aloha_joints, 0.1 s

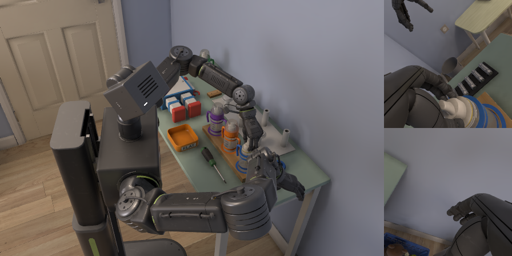R joints 125 30 -126 116 70 -58 93, 520 -85 203, 0 0 -100, 100 0 0, 80, tips 13 -7 104, 18 86 105, 3 86 105, -11 86 102, -24 85 87. L joints 99 64 -107 110 113 -49 -37, 472 198 147, 0 0 -100, -31 95 0, 26, tips 13 -18 104, 20 -57 105, 5 -57 105, -9 -35 47, -18 -35 43. Torso joints 645. Base. Camera 150 -780 1147, 8 74 -67, 100 -10 0
[1.736, 1.123, -1.869, 1.915, 1.964, -0.855, -0.649, 0.32, 0.013, -0.018, 0.104, 0.020, -0.057, 0.105, 0.005, -0.057, 0.105, -0.009, -0.035, 0.047, -0.018, -0.035, 0.043, 2.178, 0.517, -2.196, 2.020, 1.214, -1.018, 1.621, 0.99, 0.013, -0.007, 0.104, 0.018, 0.086, 0.105, 0.003, 0.086, 0.105, -0.011, 0.086, 0.102, -0.024, 0.085, 0.087, 0.645, 0.000, 0.000, 0.000]

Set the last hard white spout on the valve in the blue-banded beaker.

[1.736, 1.124, -1.868, 1.914, 1.965, -0.856, -0.650, 0.35, 0.013, -0.018, 0.104, 0.020, -0.059, 0.105, 0.005, -0.059, 0.105, -0.009, -0.035, 0.047, -0.018, -0.034, 0.043, 2.177, 0.517, -2.196, 2.019, 1.215, -1.018, 1.621, 1.00, 0.013, -0.008, 0.104, 0.018, 0.086, 0.105, 0.003, 0.086, 0.105, -0.011, 0.086, 0.102, -0.024, 0.085, 0.088, 0.645, 0.000, 0.000, 0.000]
